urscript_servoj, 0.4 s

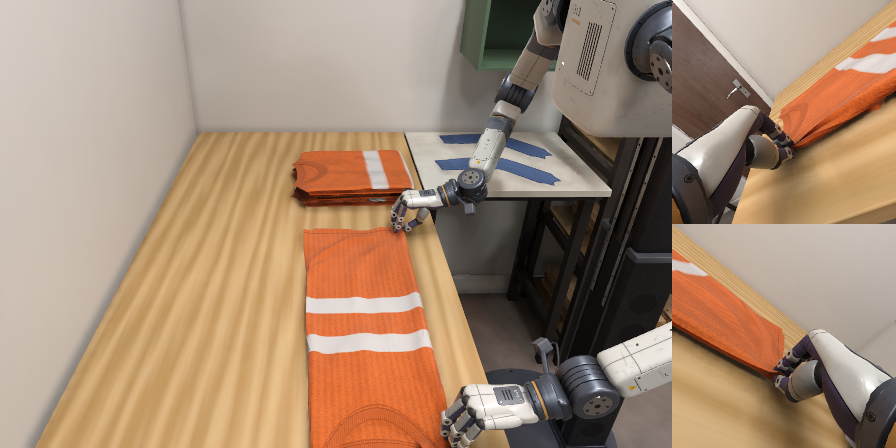R joints -1 41 -61 97 -63 -51 111, 412 -198 823, 50 0 -87, 87 0 50, 0, tips 16 33 123, 21 48 125, 5 46 125, -12 47 122, -28 49 109. L joints -28 38 -4 85 41 12 -3, 401 430 823, 50 1 -87, -87 0 -50, 0, tips 16 -38 125, 22 -53 126, 6 -54 126, -12 -47 122, -27 -49 109. Torso joints 881. Base. Camera 615 990 1570, -3 -85 -52, -100 3 1
servoj([-0.0216, 0.7208, -1.0681, 1.6912, -1.0998, -0.8974, 1.9292]) # right
rq_move(255) # right
set_thumb([0.016, 0.033, 0.123]) # right
set_index([0.021, 0.048, 0.125]) # right
set_middle([0.005, 0.046, 0.125]) # right
set_ring([-0.012, 0.047, 0.122]) # right
set_little([-0.028, 0.049, 0.109]) # right
servoj([-0.4972, 0.6638, -0.0736, 1.4858, 0.7077, 0.2085, -0.0455]) # left
rq_move(255) # left
set_thumb([0.016, -0.038, 0.125]) # left
set_index([0.022, -0.053, 0.126]) # left
set_middle([0.006, -0.054, 0.126]) # left
set_ring([-0.012, -0.047, 0.122]) # left
set_little([-0.027, -0.049, 0.109]) # left
set_torso([0.881])
set_base([0.000, 0.000, 0.0000])

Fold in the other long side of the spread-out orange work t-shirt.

servoj([-0.0153, 0.7328, -1.0634, 1.7207, -1.0231, -0.8884, 1.8724]) # right
rq_move(204) # right
set_thumb([0.015, 0.024, 0.124]) # right
set_index([0.021, 0.067, 0.126]) # right
set_middle([0.004, 0.067, 0.126]) # right
set_ring([-0.014, 0.072, 0.123]) # right
set_little([-0.028, 0.071, 0.110]) # right
servoj([-0.5038, 0.6602, -0.0480, 1.5151, 0.7128, 0.1374, -0.0564]) # left
rq_move(205) # left
set_thumb([0.015, -0.024, 0.124]) # left
set_index([0.021, -0.069, 0.125]) # left
set_middle([0.004, -0.067, 0.125]) # left
set_ring([-0.013, -0.066, 0.122]) # left
set_little([-0.028, -0.070, 0.110]) # left
